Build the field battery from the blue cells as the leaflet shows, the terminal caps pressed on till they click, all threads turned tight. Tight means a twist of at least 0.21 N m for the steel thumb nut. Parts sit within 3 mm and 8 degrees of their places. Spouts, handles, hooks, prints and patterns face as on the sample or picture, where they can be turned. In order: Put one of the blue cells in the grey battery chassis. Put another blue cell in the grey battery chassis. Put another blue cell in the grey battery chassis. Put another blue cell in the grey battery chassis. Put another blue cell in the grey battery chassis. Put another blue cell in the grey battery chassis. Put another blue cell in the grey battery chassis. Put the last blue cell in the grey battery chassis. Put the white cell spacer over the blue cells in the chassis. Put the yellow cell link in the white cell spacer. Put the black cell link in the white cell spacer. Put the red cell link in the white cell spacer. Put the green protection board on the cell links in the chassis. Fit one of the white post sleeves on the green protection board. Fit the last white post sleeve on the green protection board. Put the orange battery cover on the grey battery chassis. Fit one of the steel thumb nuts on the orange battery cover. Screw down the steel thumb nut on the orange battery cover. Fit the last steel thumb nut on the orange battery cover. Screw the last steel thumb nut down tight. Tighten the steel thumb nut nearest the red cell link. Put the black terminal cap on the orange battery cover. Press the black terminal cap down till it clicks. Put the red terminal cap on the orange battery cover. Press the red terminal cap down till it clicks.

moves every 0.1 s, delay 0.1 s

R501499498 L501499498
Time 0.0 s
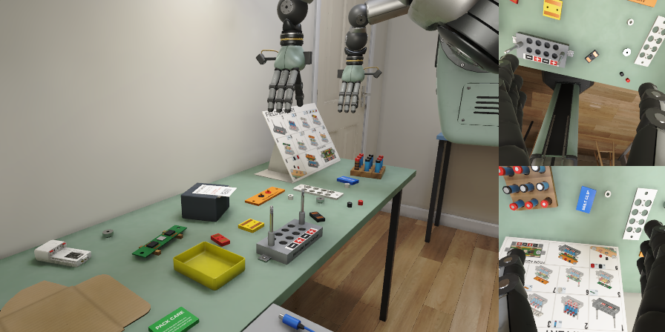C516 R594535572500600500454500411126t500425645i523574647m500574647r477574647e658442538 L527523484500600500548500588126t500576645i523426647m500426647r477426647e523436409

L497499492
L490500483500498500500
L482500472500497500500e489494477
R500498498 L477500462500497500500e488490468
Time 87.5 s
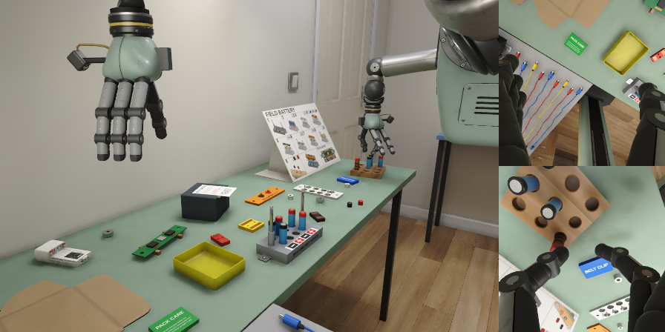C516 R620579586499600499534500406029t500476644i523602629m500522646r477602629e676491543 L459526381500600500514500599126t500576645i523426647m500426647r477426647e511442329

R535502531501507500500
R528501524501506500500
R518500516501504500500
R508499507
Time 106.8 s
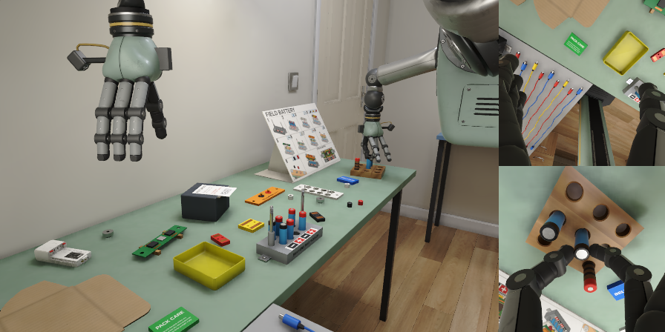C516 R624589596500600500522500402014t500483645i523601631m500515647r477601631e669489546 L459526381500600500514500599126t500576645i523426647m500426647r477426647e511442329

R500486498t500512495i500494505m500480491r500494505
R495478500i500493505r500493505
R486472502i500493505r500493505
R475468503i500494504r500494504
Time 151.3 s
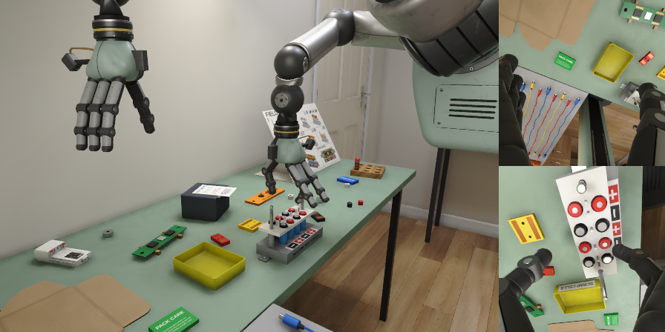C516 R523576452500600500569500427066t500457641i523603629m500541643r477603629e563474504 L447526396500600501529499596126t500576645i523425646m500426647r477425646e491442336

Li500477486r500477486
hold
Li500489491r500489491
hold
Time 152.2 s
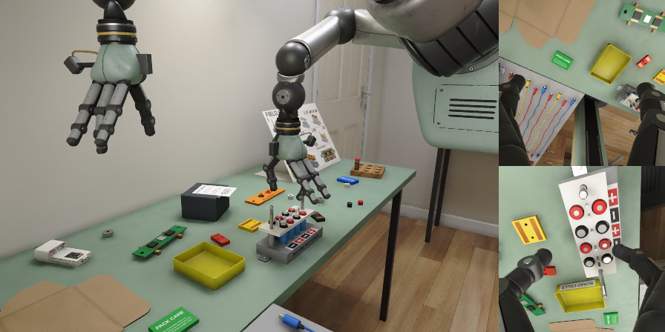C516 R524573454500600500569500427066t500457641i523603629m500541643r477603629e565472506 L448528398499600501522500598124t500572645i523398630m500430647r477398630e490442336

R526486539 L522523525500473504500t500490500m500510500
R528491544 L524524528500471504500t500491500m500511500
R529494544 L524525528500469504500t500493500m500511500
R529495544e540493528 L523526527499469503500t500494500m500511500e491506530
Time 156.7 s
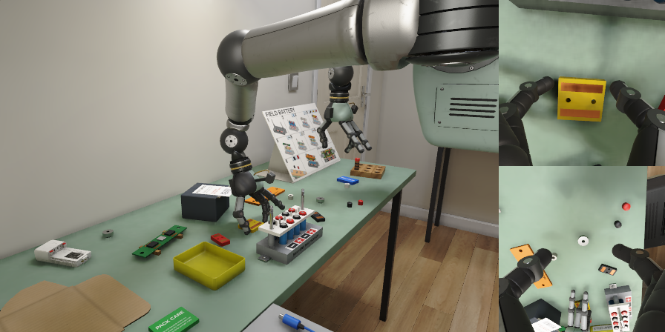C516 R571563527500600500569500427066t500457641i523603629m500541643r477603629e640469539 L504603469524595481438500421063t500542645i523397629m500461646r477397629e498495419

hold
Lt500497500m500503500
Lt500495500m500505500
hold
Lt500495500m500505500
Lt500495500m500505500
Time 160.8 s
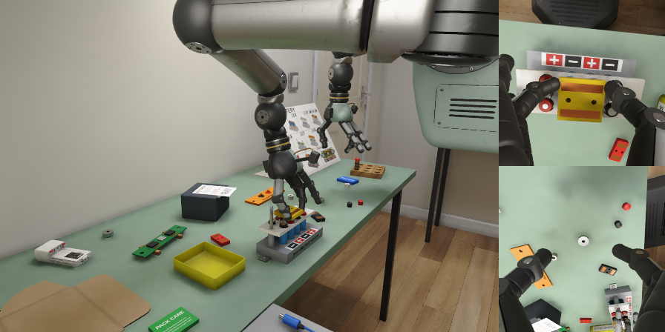C516 R571564527500600500569500427066t500457641i523603629m500541643r477603629e640469539 L527583446525595482440500420048t500535644i523422645m500469646r477416642e483482397

L501507497
hold
L500499498500500500500
hold
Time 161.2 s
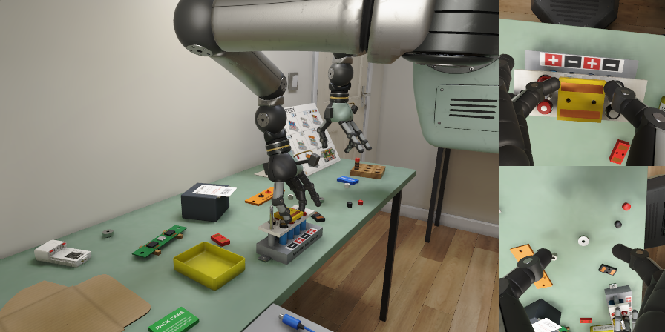C516 R571564527500600500569500427066t500457641i523603629m500541643r477603629e640469539 L527584446524595482440500420048t500534644i523422645m500468646r477416642e483483398

L500500498500501500500
hold
hold
hold
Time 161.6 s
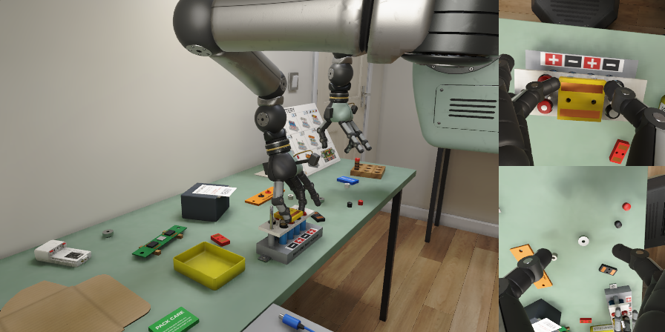C516 R571564527500600500569500427066t500457641i523603629m500541643r477603629e640469539 L527584446525595482440500420048t500534644i523422645m500468646r477416642e483483398

R507499507 L501500497500501500500t500489498m500517496
R514499516 Lt500495500m500507499r500502501
R521499525 Lt500501500m500500501r500501500
R526498531 Lm500499500r500501500
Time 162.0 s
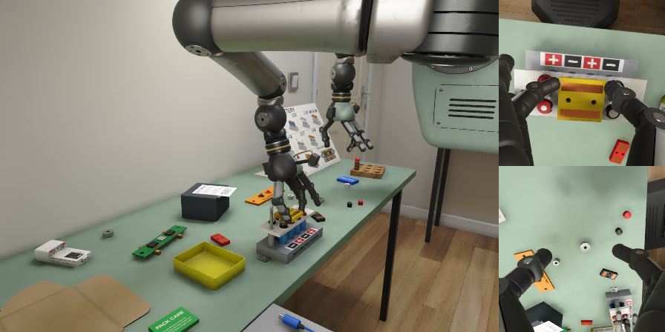C516 R575564532500600500569500427066t500457641i523603629m500541643r477603629e643470539 L527584446525595482440500420049t500535645i523422645m500468646r477416642e483483398

R529498535 Lt500501500
R529498536 Lm500499500
R528498536e518503495 Lt500502500m500498500r500501501
R527498534501500499500e514502496 L500500498t500506500i500494497m500494500r500496498
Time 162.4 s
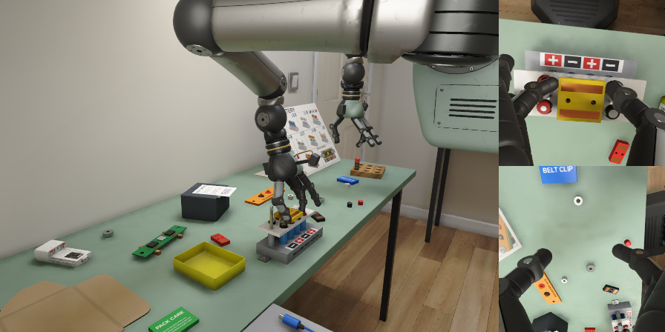C516 R586563546499600500569500427066t500457641i523603629m500541643r477603629e656475537 L527584446524595482440500420052t500536645i523422645m500466646r477416642e483483398

R521498527 Lt500507500i500486492r500493496
R516499518 Li500483489r500488492
R509499508 Lt500502500i500484489r500487491
L500498499i500488491r500487490
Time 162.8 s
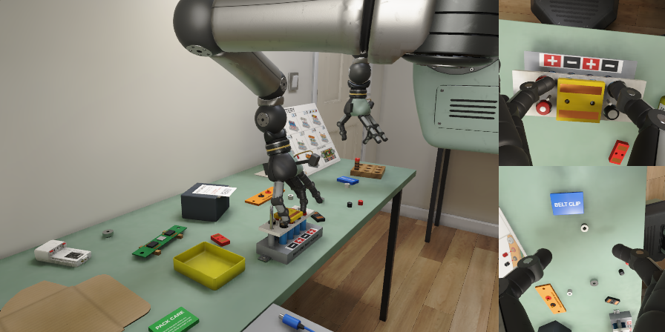C516 R596563559500600500569500427066t500457641i523603629m500541643r477603629e662476535 L527584445525595482440500420063t500542645i523409638m500461646r477407637e483483397

L500491499500502500500t500499500i500492494
R499499499 L500484500500505501500i500495496r500496497
R500499499 L504483505502514502500
L509486511503524502500e517477527
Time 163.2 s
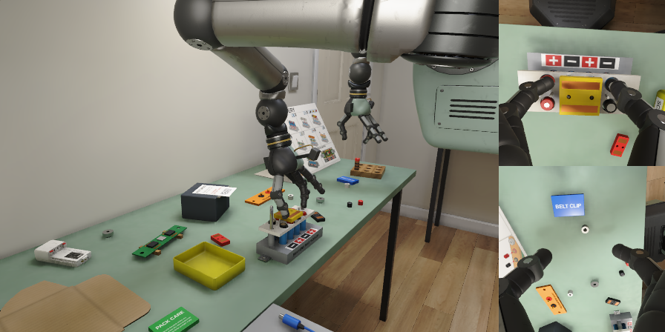C516 R596563559500600500569500427066t500457641i523603629m500541643r477603629e663476535 L527580446522596481435500424063t500542645i523399630m500461646r477397629e484480398

L510491515503529502500i500499499e524471534
L511496517503530503500e526478534
L511499516504529502500e524488529
L511500517504529501500
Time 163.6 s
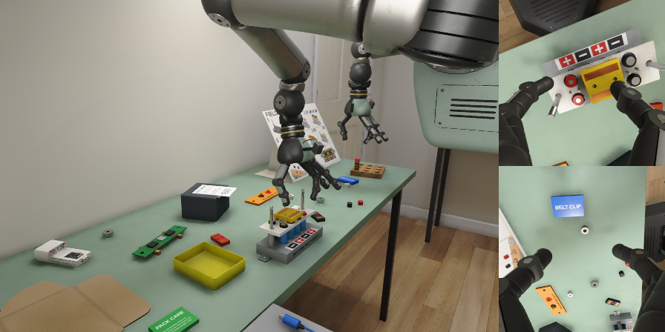C516 R596563559500600500569500427066t500457641i523603629m500541643r477603629e663476535 L532577453510597478409500459063t500542645i523398629m500461646r477397629e493470410

L510501516504529501500
L511502516505528501500
L511502516505528500500e516500516
L512502516504529500500
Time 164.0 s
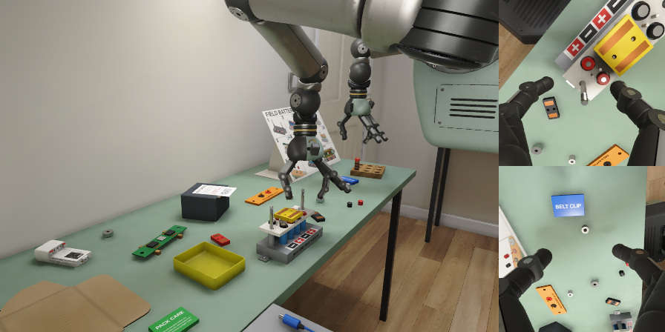C516 R596563559500600500569500427066t500457641i523603629m500541643r477603629e662476535 L536578461500598482400500502063t500542645i523398629m500461646r477397629e502467420

L511503516504529499500
L511504516505529498500
L510504517505529498500
L510505516504529498500
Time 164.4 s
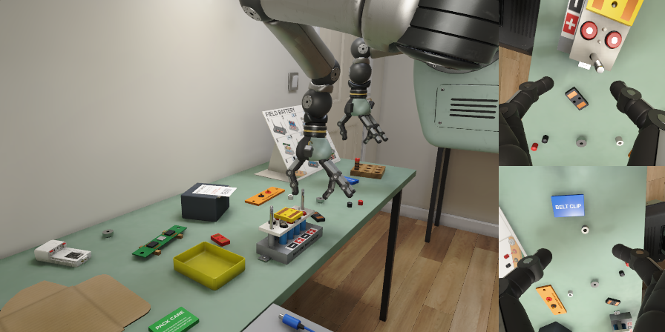C516 R596563559500600500569500427066t500457641i523603629m500541643r477603629e662476535 L541580469495599490411500546063t500542645i523398629m500461646r477397629e508466426

L510506515503529498500
L510507515503529497500
L509509514503529496500e503510505
L509511513503528496500e499518504
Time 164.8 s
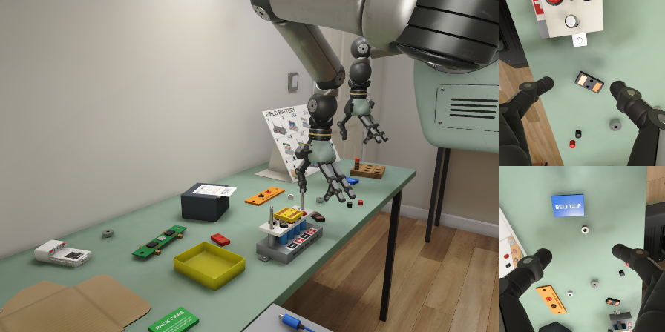C516 R596563559500600500569500427066t500457641i523603629m500541643r477603629e662476535 L545583476496600496440500580063t500542645i523398629m500461646r477397629e513466429

L509515514503525497500e502520506
L509519514502520497500e503526507
L507522509501511498500e502531506
L504521504e502530504
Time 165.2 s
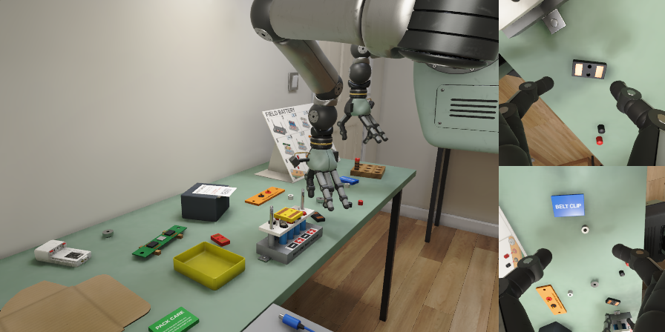C516 R596563559500600500569500427066t500457641i523603629m500541643r477603629e662476535 L549591483500600500469500595063t500542645i523398629m500461646r477397629e514475432

L502512501e501518502
Le502506501
L500499499
hold
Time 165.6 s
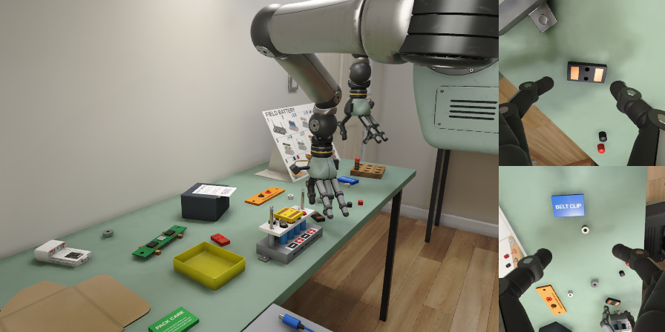C516 R596563559500600500569500427066t500457641i523603629m500541643r477603629e663477535 L550595484500600500470500595063t500542645i523398629m500461646r477397629e514483433

hold
hold
L499505501500501500500t500499500
L498511504e504514503
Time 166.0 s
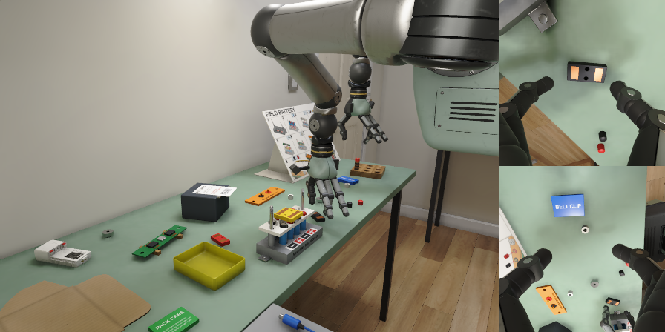C516 R596563559500600500569500427066t500457641i523603629m500541643r477603629e663477535 L550595484500600500470500595063t500542645i523398629m500461646r477397629e514483433

Re498502501 L499513503500501500500e502521502
L499513501e501519501
L499510499
L500507498
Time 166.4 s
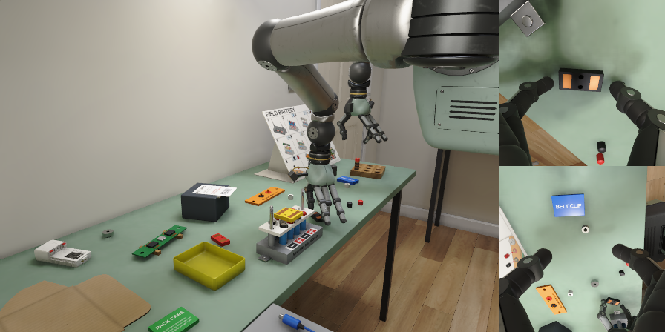C516 R596563559500600500569500427066t500457641i523603629m500541643r477603629e663478535 L549602486500600500472500596063t500541645i523398629m500461646r477397629e514489433

L501502499
hold
Lm500500501
L500500498
Lt500498500m500502500
Lt500495500m500505500
Lm500505500
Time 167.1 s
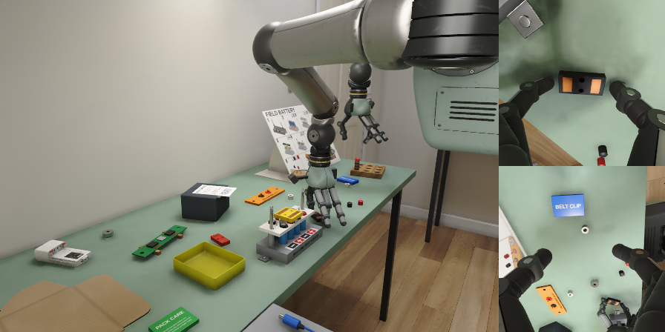C516 R596563559500600500569500427066t500457641i523603629m500541643r477603629e663478535 L549603485500600500472500596062t500541645i523398629m500461647r477397629e515491433

Lt500495500
Lt500495500m500505500
Lt500495500m500505500
Lt500495500m500505500
Lt500495500m500505500
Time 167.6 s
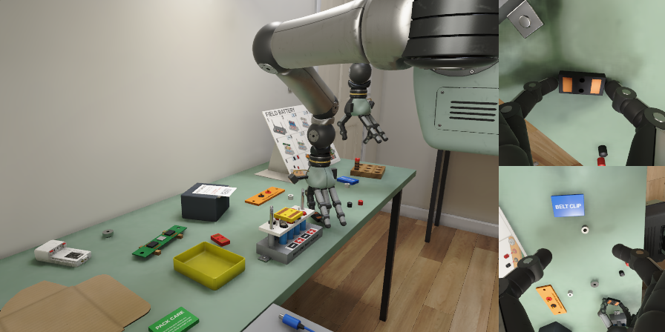C516 R596563559500600500569500427066t500457641i523603629m500541643r477603629e663478535 L549603485500600500472500596051t500535645i523398629m500466646r477397629e515491433

Lt500499500m500505500
Lt500498499i500501501
Lt500494499i500504504m500510498r500503502
Lt500491498i500506505m500514497r500507506
L500499499i500506505
L500491499t500491498i500506505r500506505
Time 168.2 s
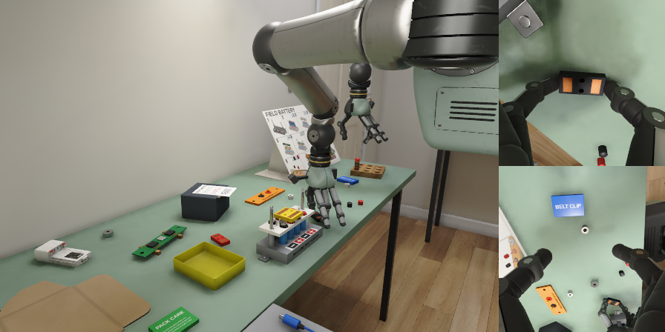C516 R596563559500600500569500427066t500457641i523603629m500541643r477603629e663478535 L549603485500600500472500596047t500533645i523402633m500468646r477401632e515491433

L499481499i500506505r500506505
L498469498i500507505m500513497r500506505
L497460497500499500500r500507505
L492454495500494500500r500504503
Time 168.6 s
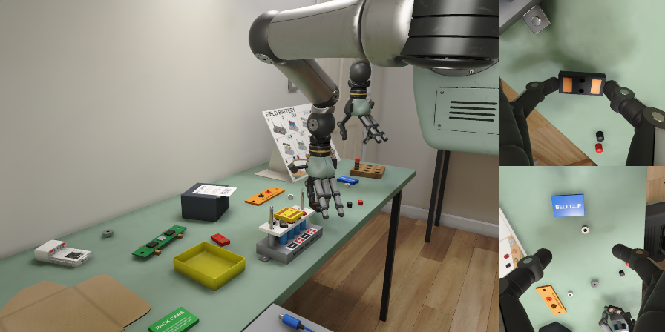C516 R596563559500600500569500427066t500457641i523603629m500541643r477603629e663478535 L549593485500600500471500596047t500533644i523409639m500468646r477408638e513486432

L485453492499489500500i500504502
L474459488499487500500i500505503
L465470483500487500500
L459484478500487500500i500505503e474489472
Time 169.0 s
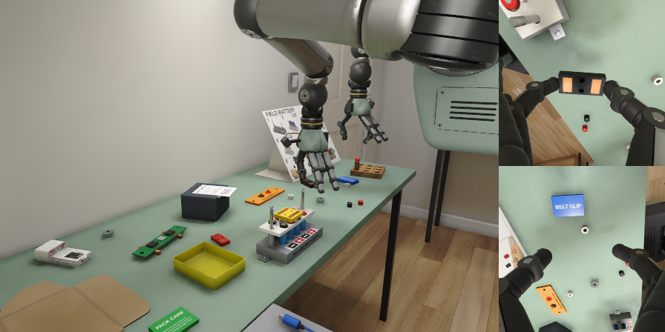C516 R596563559500600500569500427066t500457641i523603629m500541643r477603629e663478535 L540574482500600500456500590047t500533644i523414641m500468646r477411640e506474425

L456495473500487500500e474495470
L462500466500487500500e473499466
Re497496500 L469501459499487500500e474500464
L479501453499487500500
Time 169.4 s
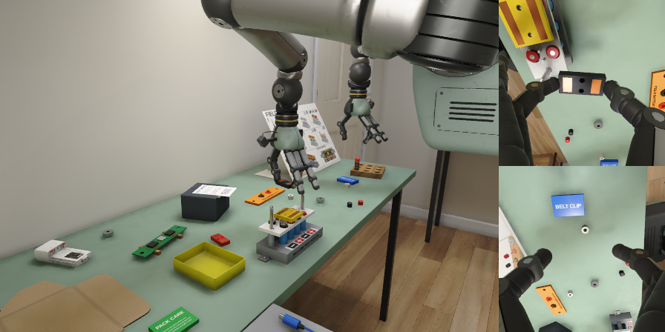C516 R596563559500600500569500427066t500457641i523603629m500541643r477603629e663478535 L522572469500600500439500579047t500533644i523418644m500468646r477411640e493471411

R500498498500500500500 L488502449500487501500
L495505448500487501500
L498508452500488500500
L499513465499493499500
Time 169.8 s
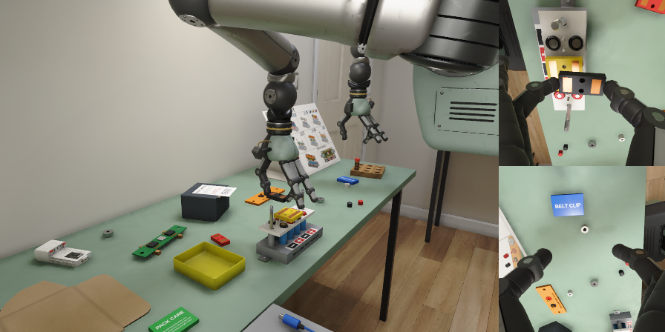C516 R596563559500600500569500427066t500457641i523603629m500541643r477603629e663477535 L517574450499600500426499567047t500533644i523418644m500468646r477411640e483472393

L499516479499497500500
L500511490
hold
R501499499 L500500499
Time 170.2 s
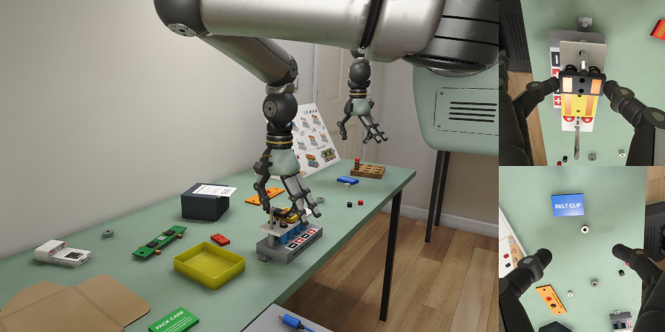C516 R596563559500600500569500427066t500457641i523603629m500541643r477603629e662477535 L516579440500600500422500562047t500533644i523418644m500468646r477411640e479476386

hold
hold
L500502499
L500504499500499500500
L501505499
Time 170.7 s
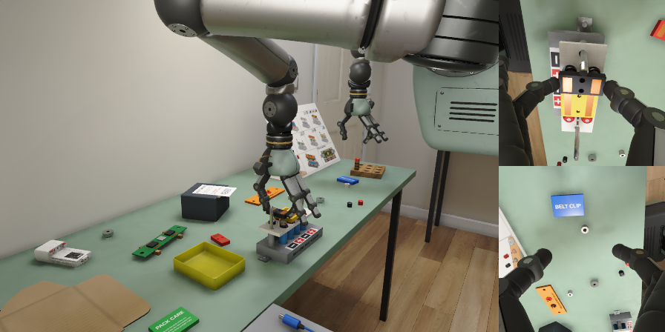C516 R596563559500600500569500427066t500457641i523603629m500541643r477603629e662477535 L516580440499600499422500562047t500533644i523418644m500468646r477411640e479476386

L501505499
L501505499
L500505499
L500505499
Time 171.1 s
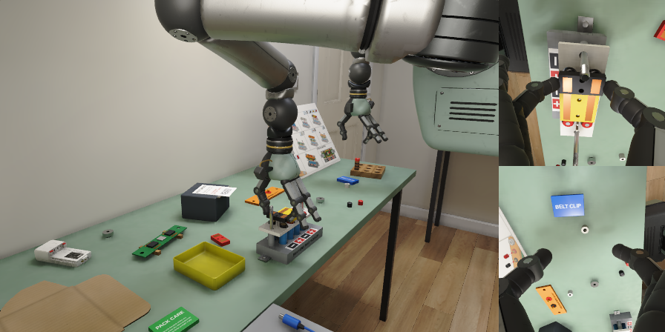C516 R596563559500600500569500427066t500457641i523603629m500541643r477603629e662477535 L517582440500600499421500561047t500533644i523418644m500468646r477411640e479478387

L500505499
L500505499
L501504499e500500502
L501503498
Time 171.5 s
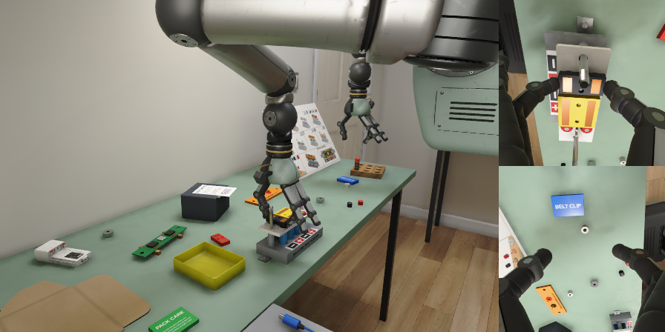C516 R596563559500600500569500427066t500457641i523603629m500541643r477603629e662477535 L516585440499600499421500561047t500533644i523418644m500468646r477411640e479480387

L500499499
L500499498
hold
hold
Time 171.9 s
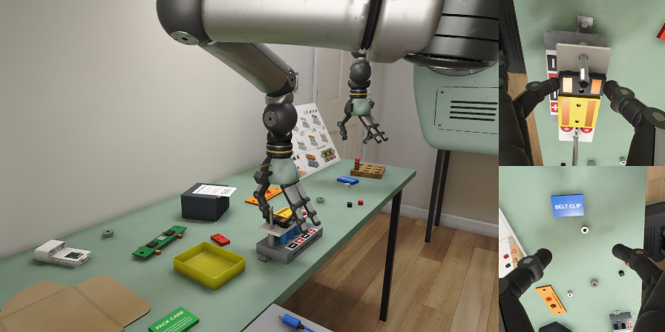C516 R596563559500600500569500427066t500457641i523603629m500541643r477603629e662477535 L516585440499600499421500561047t500533644i523418644m500468646r477411640e479479387

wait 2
Lt500494499m500509498
Lt500498500m500503500
Lt500501500m500499500
hold
Lt500501500m500499500
Lt500501500
Lt500504500m500497500
Lt500507500i500492495m500494500r500495496
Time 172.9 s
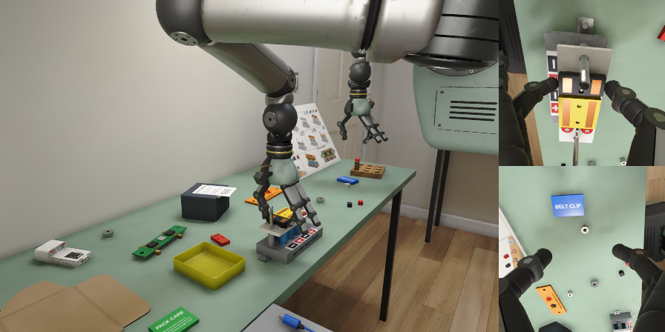C516 R596563559500600500569500427066t500457641i523603629m500541643r477603629e662477535 L516585440499600499421500561051t500535645i523418644m500466646r477411640e479479387

Lt500506500i500488493r500494496
Lt500504500i500485489m500497500r500489492
Li500489492
Li500491493
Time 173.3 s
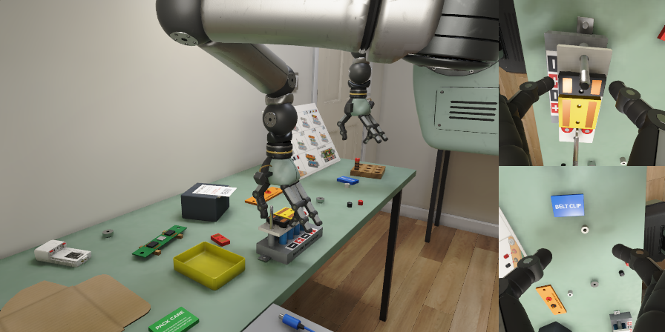C516 R596563559500600500569500427066t500457641i523603629m500541643r477603629e662477535 L516585440499600499421500561061t500540645i523406636m500461646r477405636e479479387

L500498499i500493495r500495495
L500490499r500496497
L498483497
L488480492501502500500i500498498
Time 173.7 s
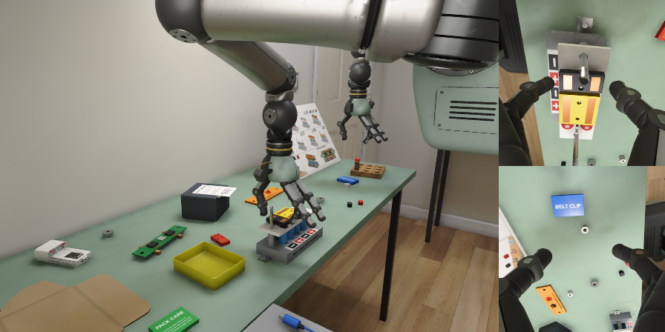C516 R596563559500600500569500427066t500457641i523603629m500541643r477603629e662477535 L516582440500600499421500561062t500541644i523399631m500461646r477398630e479478387

L475483485501505499500i500498498
L465492480500507499500
L459502482500507500500
L457508495500506500500
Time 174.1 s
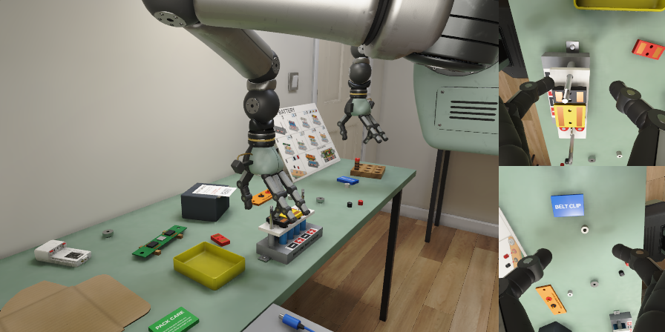C516 R596563559500600500569500427066t500457641i523603629m500541643r477603629e662477535 L504577434500600500426500568062t500541644i523399631m500461646r477397629e477474375

L458510509500507500500i500497497
L466510525500507500500
L473513533500507500500
L480522531501506501500
